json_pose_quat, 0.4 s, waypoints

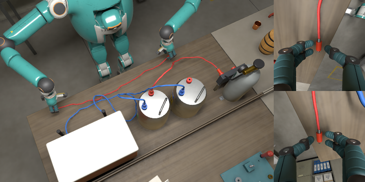R 394 -478 886, 3 -16 -99, 98 -20 6, 24, tips 0 -21 145, 12 21 146, -12 21 146. L 383 248 888, 2 16 -99, -97 -23 -6, 24, tips 0 20 145, 12 -21 146, -12 -22 146. Base. Camera 1000 -267 2164, -35 17 -92, 45 89 0
{"right": {"position": [0.394, -0.478, 0.886], "rotation": [0.071, 0.775, 0.627, -0.038], "gripper": 0.024, "thumb": [0.000, -0.021, 0.145], "index": [0.012, 0.021, 0.146], "middle": [-0.012, 0.021, 0.146]}, "left": {"position": [0.383, 0.248, 0.888], "rotation": [0.067, -0.785, 0.615, 0.041], "gripper": 0.024, "thumb": [0.000, 0.020, 0.145], "index": [0.012, -0.021, 0.146], "middle": [-0.012, -0.022, 0.146]}, "base": [0.000, 0.000, 0.000]}

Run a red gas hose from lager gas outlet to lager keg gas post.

{"right": {"position": [0.395, -0.483, 0.858], "rotation": [0.071, 0.774, 0.628, -0.037], "index": [0.012, 0.019, 0.146], "middle": [-0.012, 0.020, 0.147]}, "left": {"position": [0.385, 0.254, 0.858], "rotation": [0.067, -0.785, 0.614, 0.040], "thumb": [0.000, 0.022, 0.146], "index": [0.012, -0.020, 0.146], "middle": [-0.012, -0.020, 0.147]}}
